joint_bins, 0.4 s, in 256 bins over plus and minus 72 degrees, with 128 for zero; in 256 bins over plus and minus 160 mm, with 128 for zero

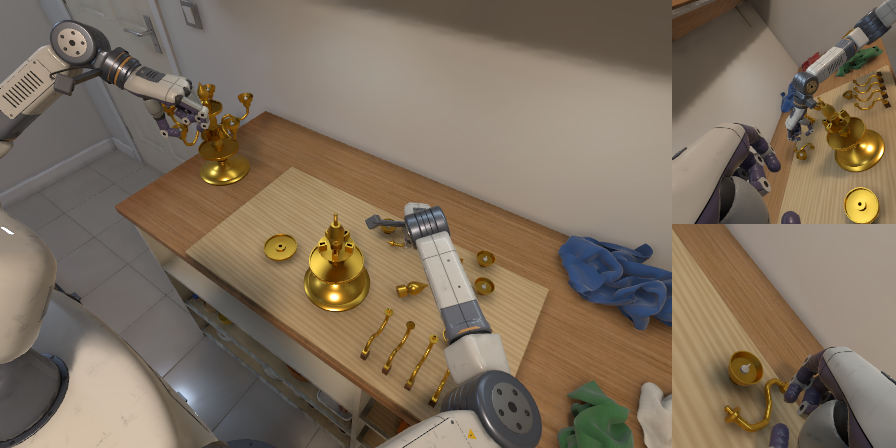R joints 68 27 -70 77 52 -52 23, 713 -79 911, 14 6 -99, 88 45 16, 11, tips 18 28 106, 18 66 108, 7 44 74, -10 40 66, -21 40 59. L joints 102 81 -72 105 131 -72 -33, 458 300 1195, 13 -27 -96, -43 85 -30, 25, tips 17 -19 106, 17 -74 107, 6 -44 74, -10 -40 66, -21 -39 60. Torso joints 677. Base. Camera 131 -288 1603, 54 40 -74, 59 -81 -1

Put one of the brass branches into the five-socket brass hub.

128 121 129 128 107 109 161 32 128 128 128 128 128 128 128 128 128 128 128 128 128 128 128 128 128 128 128 128 128 128 66 128 128 128 128 128 128 128 128 128 128 128 128 128 128 128 128 128 128 128
